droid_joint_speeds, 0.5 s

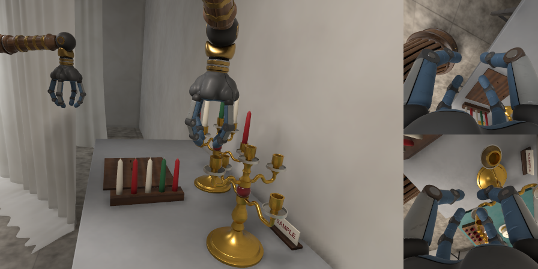R joints 75 98 -110 109 91 -69 128, 579 -490 297, -1 0 -100, -9 -100 0, 44, tips 0 -32 178, 31 0 179, 0 32 179, -32 0 179. L joints 84 67 -100 132 66 -98 -83, 471 359 259, 0 0 -100, 66 75 0, 59, tips 0 40 179, 39 0 179, 0 -39 179, -39 0 179. Torso joints 466. Camera 93 -936 468, 69 68 -24, 71 -69 11

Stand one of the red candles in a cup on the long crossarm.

[-0.39, -0.17, -0.08, -0.01, -0.22, 0.03, 0.14, 0.77, 0.000, 0.000, 0.000, 0.000, 0.000, 0.000, 0.000, 0.000, 0.000, 0.000, 0.000, 0.000, 0.01, -0.02, -0.05, -0.02, -0.05, 0.03, -0.02, 0.70, 0.000, 0.000, 0.000, 0.000, 0.000, 0.000, 0.000, 0.000, 0.000, 0.000, 0.000, 0.000, 0.022]
